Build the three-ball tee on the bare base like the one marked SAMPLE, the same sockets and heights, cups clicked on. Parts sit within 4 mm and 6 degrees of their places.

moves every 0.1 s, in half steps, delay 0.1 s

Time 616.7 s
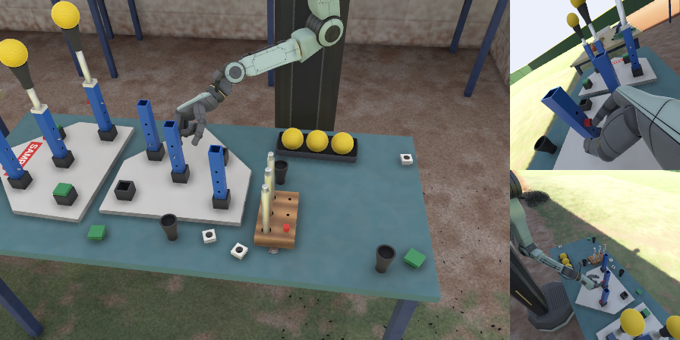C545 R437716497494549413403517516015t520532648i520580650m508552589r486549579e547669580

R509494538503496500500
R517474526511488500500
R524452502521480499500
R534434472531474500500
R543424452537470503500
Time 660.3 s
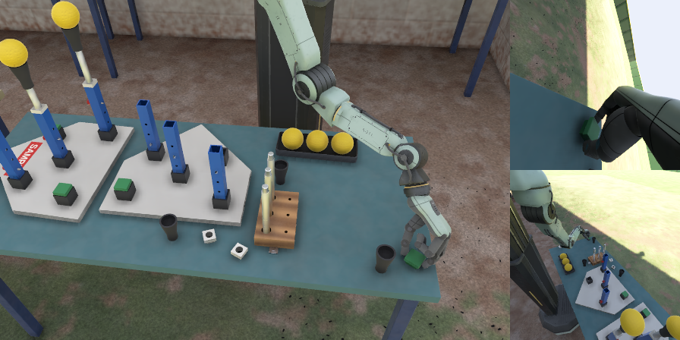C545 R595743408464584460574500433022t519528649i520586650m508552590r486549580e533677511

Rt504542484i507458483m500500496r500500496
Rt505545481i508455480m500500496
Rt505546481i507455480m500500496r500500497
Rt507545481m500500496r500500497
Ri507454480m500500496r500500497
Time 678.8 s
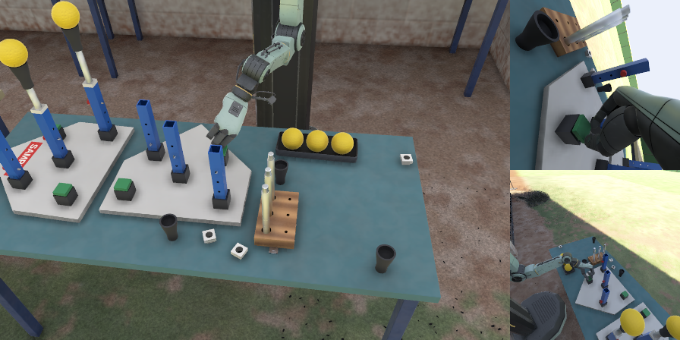C545 R459726504445583506485497401005t520538649i521573650m508553590r487548580e521692611

R500514500i500501500
R501518501
R501520501
R501524501i500501500
R500524503t502500500
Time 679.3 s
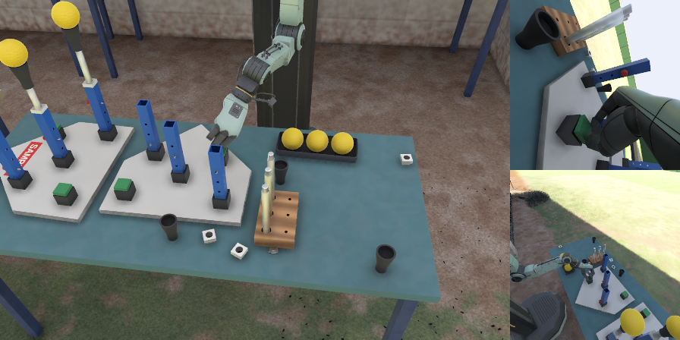C545 R459727504445583505485496401005t518539649i521574650m508553590r487548580e521692611

R501528504
R500532503
R500536503t503500499
R500540503t504501500
R499504496500500500500
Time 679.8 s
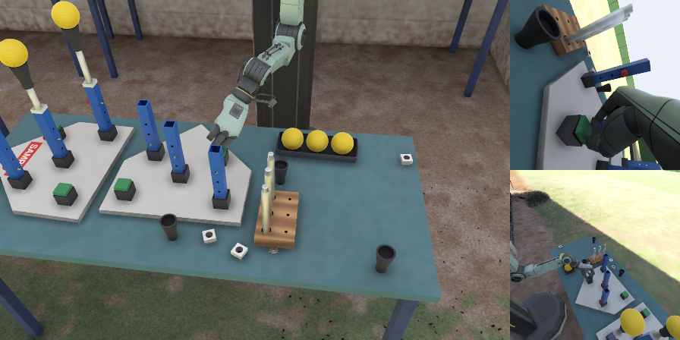C545 R459728503444583504485494401006t517538649i521573650m508553590r487548580e521692611

Rt503507499i500497499m500500499r500500499
Rt503513497i502489497m500499496r500500497
Rt504521493i503484494r500500496
Rt504521494m500500496
Rm500500496r500500497
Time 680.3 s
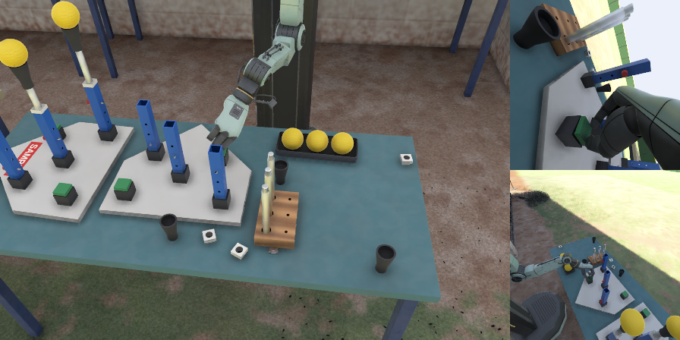C545 R459728503443582504485494401007t517536649i521573650m508552587r487548577e521692611

Ri502484495m500500496r500500497
R499500499t503517495i502487496m500500496r500500497
R499494499t503515496i501489497m500500496r500501497
R499486499t503512497i501492498m500500496r500501497
R499480496t502507498i499505501m500500496r500501497
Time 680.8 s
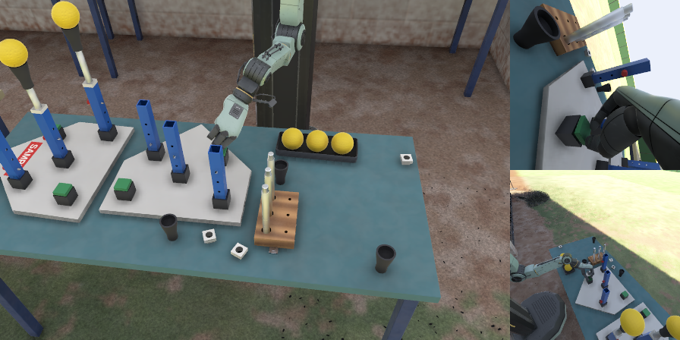C545 R459727503444583505485495401001t518538649i523564647m508553580r487549572e521692611

R500482494t500499500i498511503m500500510r500499507
Rr500498508
Rr500499507
Rt500498501r500500504
Rt500501500r500501502
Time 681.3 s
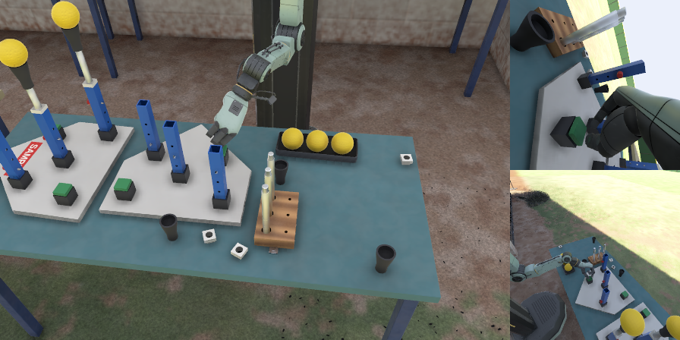C545 R459724503444583504485494401004t519539648i521573650m508552588r487548578e521692610

R503502503t500505500i500497500
R506504506t500506500i500496500
R510506507
R510506507t500504500i500496500
R508506509t500504500i500496500
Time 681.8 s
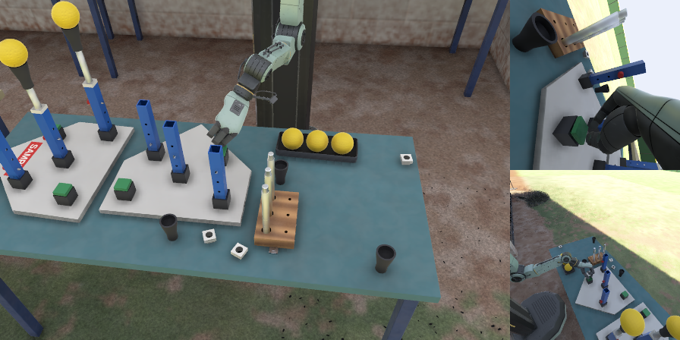C545 R460725504444583504485494401000t519544649i521570650m508552589r487549580e522692612

R507506507t500504500i500496500
R504504504t500504500i500495500
Rt500503500i500495500
Rt500503499i500497499
Rt501509497i502491497m500500498r500500497
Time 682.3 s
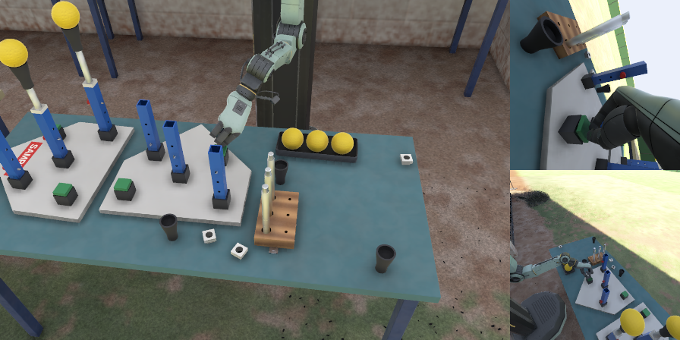C545 R461726505444583504485494401000t519548649i522565651m508553589r487549580e522692614

Rt501506498i501495498m500500496r500500496
hold
R501502501m500500496r500500497
R501504501i500496499m500500497r500501497
R501506501t500504499
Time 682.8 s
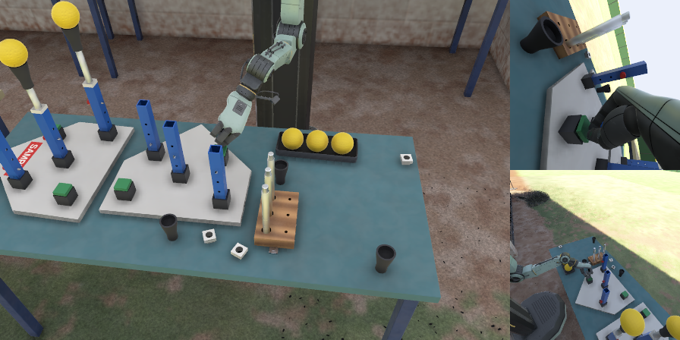C545 R462726505444583504485494401000t519549649i522564650m508553585r487549576e522692614

R500508500i501496499
R500512503
R500514503t502507498i502493498
R499518504t503512496i502488496m500500498r500500498
R499522504t503513496i502486495m500500496r500501497
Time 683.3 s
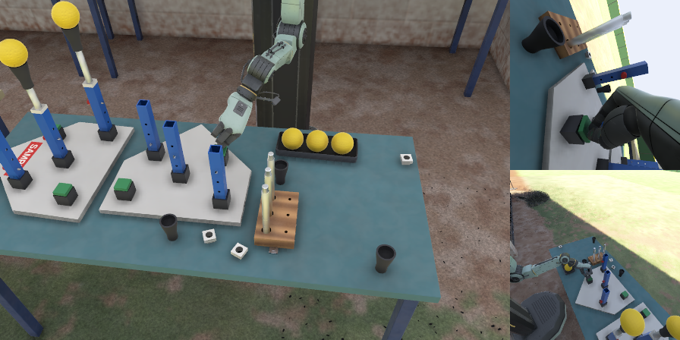C545 R462727505443582503485494401000t518550648i522565651m508553583r487550573e523692614

R500526506r500501497
R500530506t503513496m500500497r500501497
R498532507m500501497r500501497
R498536507
R498540507m500501498
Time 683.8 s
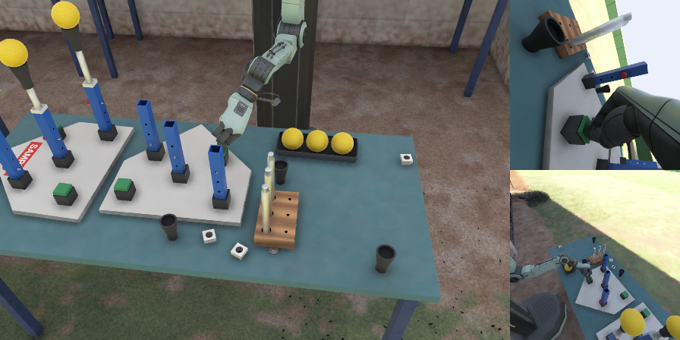C545 R462727505443582502485492401000t518550649i522563650m508553578r487551569e523692615

R500544508t503512496
R499504496500500500500
hold
hold
Ri502488496
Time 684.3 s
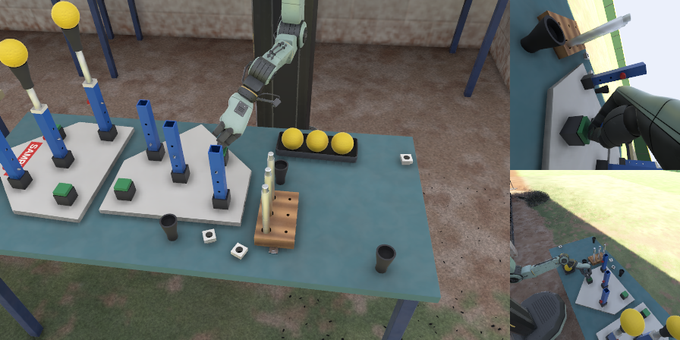C545 R462727505442581501485490402000t518550649i522563650m508554576r487551568e523692616

Ri502489496
Rt502511496i502489496
Rt502508497i502491497
R500500500t501502498i501498499m500500499r500501499
R500494500t501502498m500500502r500500502
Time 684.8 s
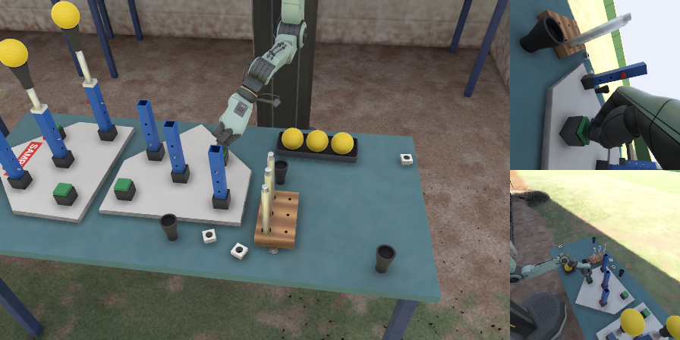C545 R462727505442581501485491402000t518550648i522563650m508554576r487551568e523692615

R500486497i501498499m500499504r500499503
R499480496t501502499m500499505r500498504
R500484497m500499504r500499503
Rr500499502
hold
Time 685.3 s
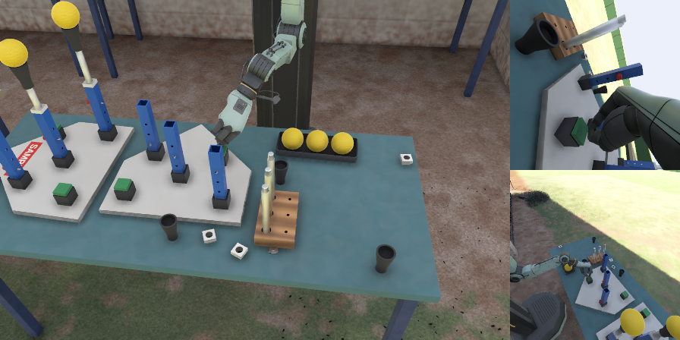C545 R461724504442582501485491402000t518549648i523564650m508553580r487550571e523692614

hold
R500494500m500500501r500500501
R500488500
R500490500
R500496500
hold
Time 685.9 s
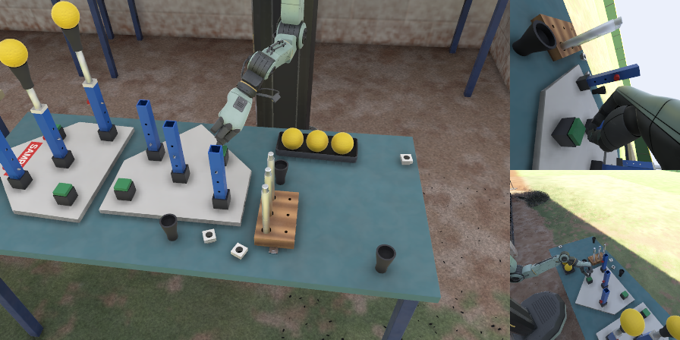C545 R462722504442582501485491402000t518549648i523564650m508553582r487550573e523692614

hold
Ri500499500
Rt500496501i499507502m499499505
Rt500479504i500526504m498503528r500500501
Rt500453503i503549501m498525554r500499503
Rt501447499i507549497m500565558r500499505
Rt501460496i507531496m501562537r500499505
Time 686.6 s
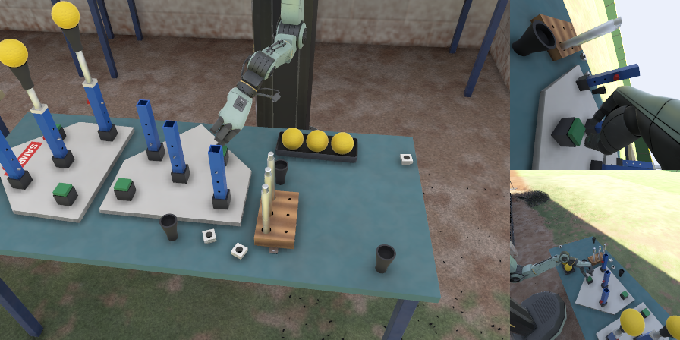C545 R462722504442582501485491402026t518528652i523591654m507555613r487549574e523692614

Rt501479496i505517496m502542512
Rt500491498i502507498m501518500r500500502
Rm501511500
Rm500507500
Rt500502501i500498501m500497500
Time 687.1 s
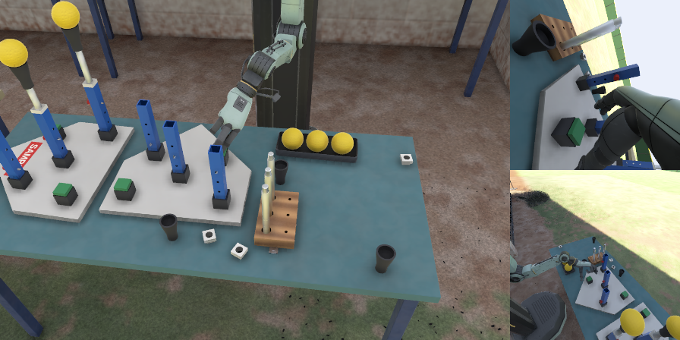C545 R462722504442582501485491402115t519486647i531626649m508623650r487548580e523692614

Rt500505502i500495501m500491500
Rt500509502i500492501m500488500
Rt500510501i500491500m500489500
Rt500511500i500490500m500489500
Rt500509500i500490500m500489500
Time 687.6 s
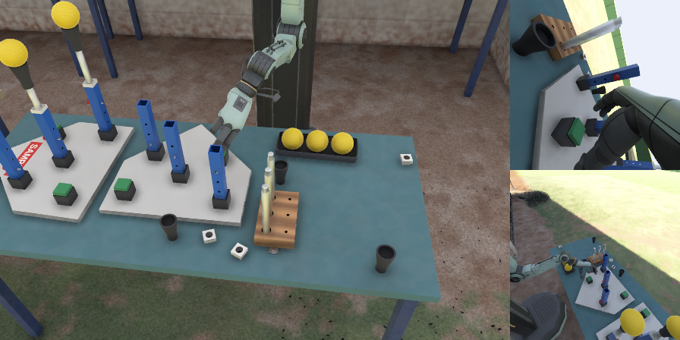C545 R462722504442582501485491402100t519495649i530617650m508613650r487549580e523692614

Rt500509500i500490500m500489500
Rt500509500i500489500m500489500
Rt500509500i500490500m500489500
Rt500509500i500490500m500489500
Rt500509500i500490500m500489500
